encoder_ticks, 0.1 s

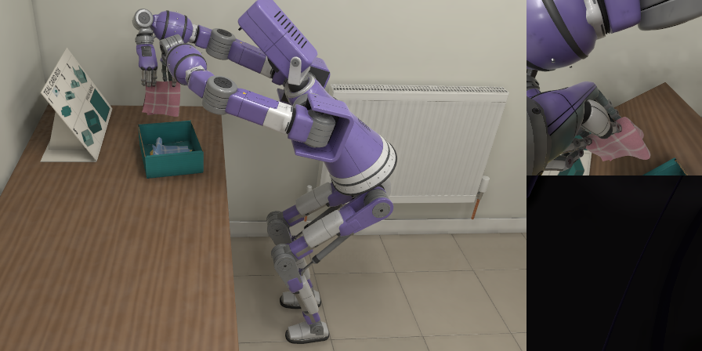R joints 142 27 -90 33 122 -106 -84, 622 -230 221, 2 -13 -99, -16 98 -14, 1, tips 17 33 125, 22 48 125, 4 50 125, -13 47 122. L joints 140 -7 -84 56 112 -59 -19, 544 -244 221, 2 -13 -99, -16 98 -13, 0, tips 15 -37 124, 22 -52 126, 5 -52 125, -13 -48 123. Torso joints 275. Base. Camera 444 1688 1051, -11 -84 -54, -99 9 6
3666,2352,1025,2425,3439,846,1089,1,17,33,125,22,48,125,4,50,125,-13,47,122,3635,1970,1095,2680,3326,1379,1832,0,15,-37,124,22,-52,126,5,-52,125,-13,-48,123,275,0,0,2048

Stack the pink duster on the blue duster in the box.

3644,2375,1031,2473,3434,875,1099,0,19,67,109,18,29,115,5,40,120,-13,48,122,3612,1986,1086,2717,3305,1408,1843,0,19,-70,108,19,-31,116,5,-42,121,-12,-42,120,275,0,0,2048
